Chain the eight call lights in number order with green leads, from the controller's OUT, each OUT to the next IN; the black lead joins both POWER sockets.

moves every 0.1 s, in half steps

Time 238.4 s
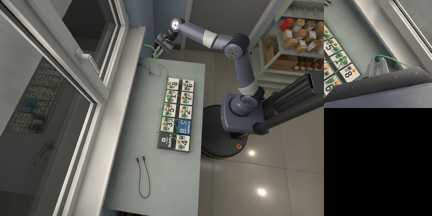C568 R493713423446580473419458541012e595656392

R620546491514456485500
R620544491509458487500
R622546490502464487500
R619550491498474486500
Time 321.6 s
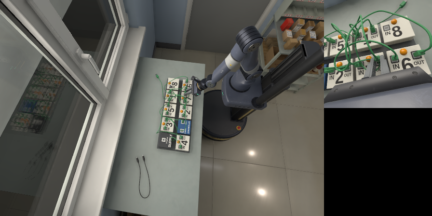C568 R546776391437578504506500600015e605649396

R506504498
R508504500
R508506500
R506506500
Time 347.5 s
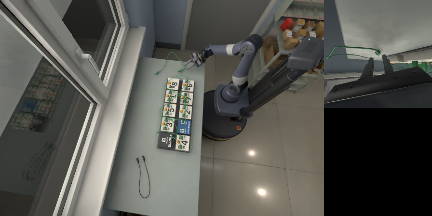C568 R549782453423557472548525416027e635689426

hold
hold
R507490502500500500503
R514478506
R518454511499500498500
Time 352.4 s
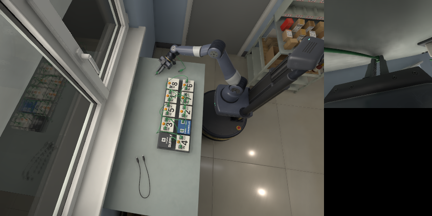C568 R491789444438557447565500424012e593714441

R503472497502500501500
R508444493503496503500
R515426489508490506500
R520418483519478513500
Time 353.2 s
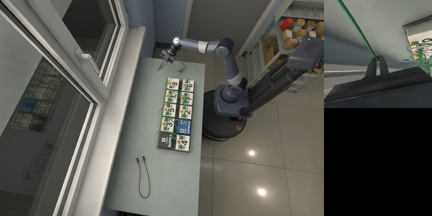C568 R497765438444561444582531452012e602704434

R523462479533456528500
R525464478531456526500
R527466477531454526500
R528470475530454529500
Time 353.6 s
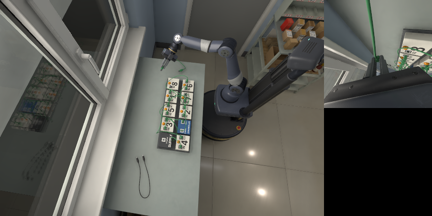C568 R502757433451564441583556491012e605701432

R528472475530454529500
R529474472530454529500
R531476472527454527500
R533480471527454527500
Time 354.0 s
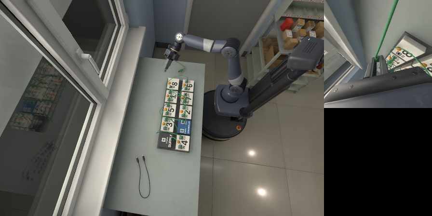C568 R508751427458567439565570531012e609698429

R534484469526452530500
R534486469526452530500
R534488469525452528500
R534490469523452528500
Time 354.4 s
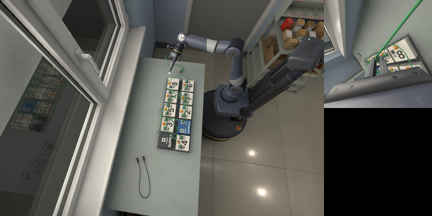C568 R515749421465570438532571562012e613695425

R534492469521450529500
R534492469521450529500
R534494469521452529500
R536496468521450529500
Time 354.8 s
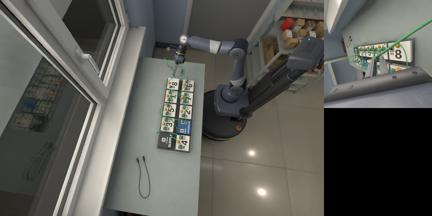C568 R523747414472573438490562578012e618693421

R536498468519450528500
R534500469517450528500
R534500469517450530500
R534502469517448530500
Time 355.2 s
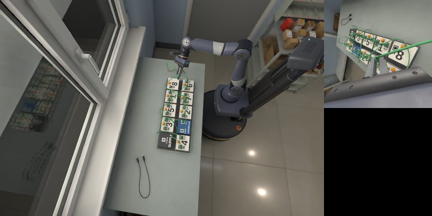C568 R530747407479576439448545573012e622691418

R534502469515448529500
R534504469514448527500
R536506468514448527500
R538512468513448528500
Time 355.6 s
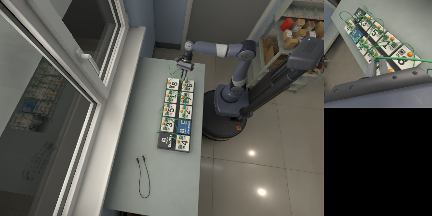C568 R538749400486579441416523550012e627689415

R540522465511448528500
R539550463510450526500
R536576466509456522500
R525586478507472515500
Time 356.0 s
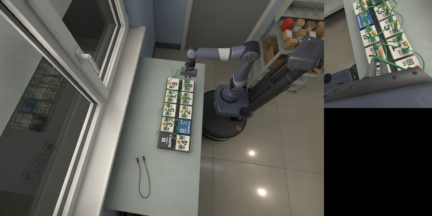C568 R546759392492581442401503517012e630688413

R514580490
R505560496
R502536499
R501516502
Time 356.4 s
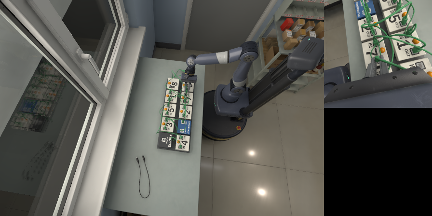C568 R548772390493582443401500512012e628689413

hold
R501500502
hold
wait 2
R493496496498500499500
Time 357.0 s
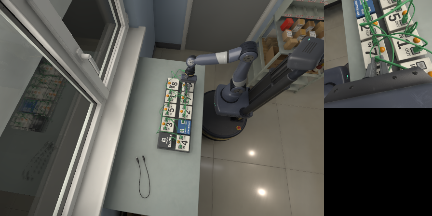C568 R548773391493582443401500512012e627689413

R485494492
R481498493498502499500
R482504495
R486510496
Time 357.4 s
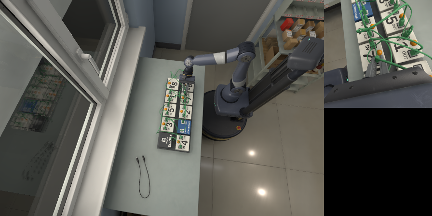C568 R544773389493581442401501513012e624690413

R493510498
R502508499
R510504499
R520500496
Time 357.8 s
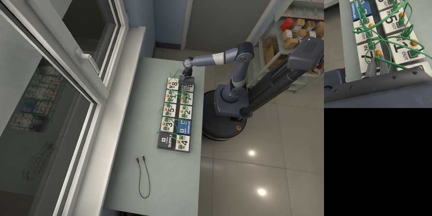C568 R544775389493581442401501513012e623690413

R528500496
R534500496
R536500495
R532498495
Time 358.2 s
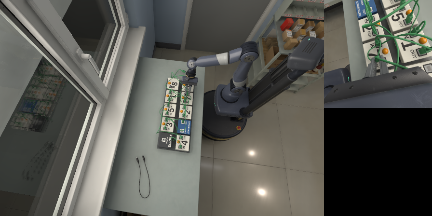C568 R550775387493581442401501513012e629689412

R524498497
R515498500
R503498503
R488498508
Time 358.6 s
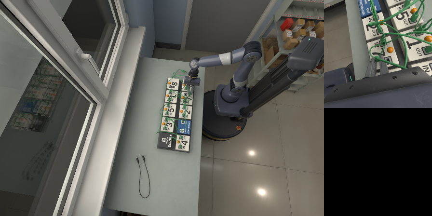C568 R554775387493581442401501513012e632688412

R476498511
R474500512
R479498513
R486498510
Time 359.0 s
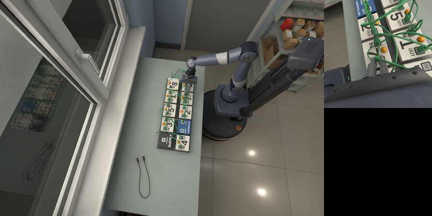C568 R548775390493581442401501513012e627689413

R493498504
hold
hold
R501500502
hold
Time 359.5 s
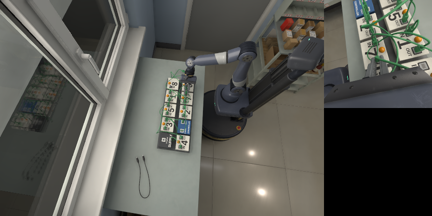C568 R547775390493581442401501513012e626689413

hold
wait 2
R502498499501498502500
hold
R499500498
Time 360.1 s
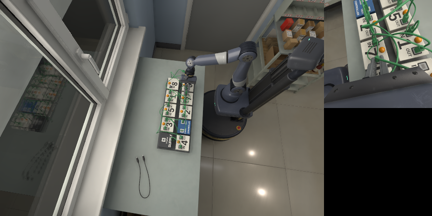C568 R547775390493581442401500513012e626689413

R500506500
R500510500
R501512502
R500514500
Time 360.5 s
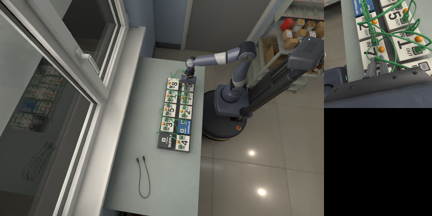C568 R547777390493581442401500512012e625690413

R502518499
R502520499
R502520499
R502524499
